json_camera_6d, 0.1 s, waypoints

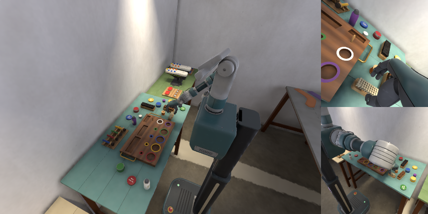R 96 44 1325, -4 76 65, -91 -29 29, 44, tips 15 18 124, 24 76 126, 6 77 125, -10 40 66, -21 39 59. Base. Camera 1754, 3 -76 -64
{"arm": {"position": [0.096, 0.044, 1.325], "rotation": [-0.408, 0.578, -0.707, -0.912, -0.291, 0.289], "gripper": 0.044, "thumb": [0.015, 0.018, 0.124], "index": [0.024, 0.076, 0.126], "middle": [0.006, 0.077, 0.125], "ring": [-0.010, 0.040, 0.066], "little": [-0.021, 0.039, 0.059]}, "base": [0.000, 0.000, 0.000]}

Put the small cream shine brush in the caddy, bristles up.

{"arm": {"position": [0.096, 0.072, 1.350], "rotation": [-0.408, 0.578, -0.707, -0.912, -0.291, 0.288], "gripper": 0.044, "thumb": [0.015, 0.017, 0.124], "index": [0.024, 0.076, 0.126], "middle": [0.006, 0.077, 0.125], "ring": [-0.010, 0.041, 0.066], "little": [-0.021, 0.039, 0.059]}, "base": [-0.001, 0.000, 0.000]}
